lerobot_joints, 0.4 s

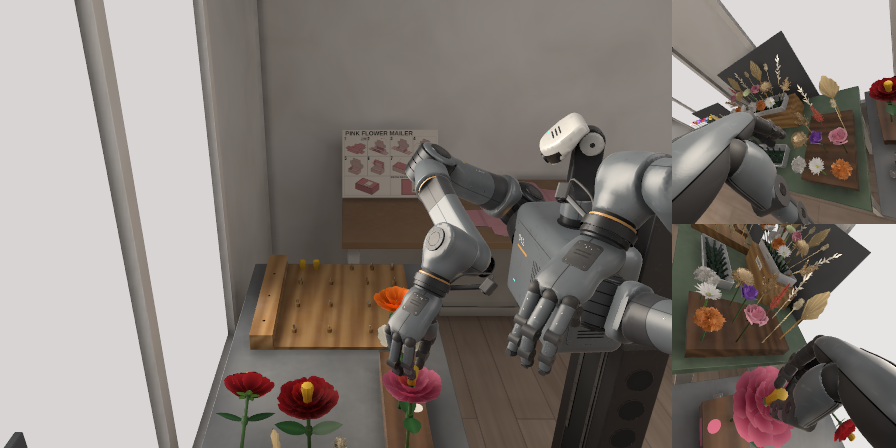R joints 119 18 -82 95 83 -60 68, 435 287 268, 1 -1 -100, 73 68 0, 14, tips 17 30 124, 25 60 124, 6 60 124, -14 43 56. L joints 106 136 -58 103 -84 107 -155, 299 478 472, 1 0 -100, -82 -58 -1, 96, tips 17 13 122, 29 -106 123, 6 -107 125, -18 -107 121. Torso joints 584. Base. Camera 594 1067 910, -3 -91 -42, -100 4 -1
{"right_j1.pos": 119.4, "right_j2.pos": 17.7, "right_j3.pos": -82.3, "right_j4.pos": 94.6, "right_j5.pos": 82.8, "right_j6.pos": -59.6, "right_j7.pos": 67.9, "right_grip.pos": 14, "right_thumb_x.pos": 16.6, "right_thumb_y.pos": 29.6, "right_thumb_z.pos": 123.7, "right_index_x.pos": 24.7, "right_index_y.pos": 59.7, "right_index_z.pos": 123.9, "right_middle_x.pos": 5.6, "right_middle_y.pos": 59.9, "right_middle_z.pos": 124.3, "right_ring_x.pos": -13.6, "right_ring_y.pos": 42.8, "right_ring_z.pos": 56.2, "left_j1.pos": 106.3, "left_j2.pos": 135.6, "left_j3.pos": -57.7, "left_j4.pos": 103.4, "left_j5.pos": -84.4, "left_j6.pos": 106.8, "left_j7.pos": -154.8, "left_grip.pos": 100, "left_thumb_x.pos": 16.9, "left_thumb_y.pos": 12.6, "left_thumb_z.pos": 122.0, "left_index_x.pos": 29.1, "left_index_y.pos": -106.0, "left_index_z.pos": 123.5, "left_middle_x.pos": 5.6, "left_middle_y.pos": -106.9, "left_middle_z.pos": 124.6, "left_ring_x.pos": -18.0, "left_ring_y.pos": -107.0, "left_ring_z.pos": 121.0, "t1.pos": 583.6, "forward.pos": 0.0, "left.pos": 0.0, "turn_left.pos": 0.0}

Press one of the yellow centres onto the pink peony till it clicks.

{"right_j1.pos": 119.6, "right_j2.pos": 19.3, "right_j3.pos": -80.8, "right_j4.pos": 94.6, "right_j5.pos": 84.6, "right_j6.pos": -60.9, "right_j7.pos": 65.9, "right_grip.pos": 0, "right_thumb_x.pos": 18.3, "right_thumb_y.pos": 39.8, "right_thumb_z.pos": 121.3, "right_index_x.pos": 23.7, "right_index_y.pos": 53.1, "right_index_z.pos": 121.7, "right_middle_x.pos": 5.6, "right_middle_y.pos": 57.1, "right_middle_z.pos": 123.3, "right_ring_x.pos": -13.4, "right_ring_y.pos": 42.1, "right_ring_z.pos": 57.0, "left_j1.pos": 106.3, "left_j2.pos": 135.5, "left_j3.pos": -57.5, "left_j4.pos": 103.4, "left_j5.pos": -84.4, "left_j6.pos": 106.9, "left_j7.pos": -154.7, "left_grip.pos": 100, "left_thumb_x.pos": 16.8, "left_thumb_y.pos": 12.6, "left_thumb_z.pos": 122.0, "left_index_x.pos": 29.1, "left_index_y.pos": -106.0, "left_index_z.pos": 123.5, "left_middle_x.pos": 5.6, "left_middle_y.pos": -106.9, "left_middle_z.pos": 124.6, "left_ring_x.pos": -18.0, "left_ring_y.pos": -107.0, "left_ring_z.pos": 121.0, "t1.pos": 583.4, "forward.pos": 0.0, "left.pos": 0.0, "turn_left.pos": 0.0}
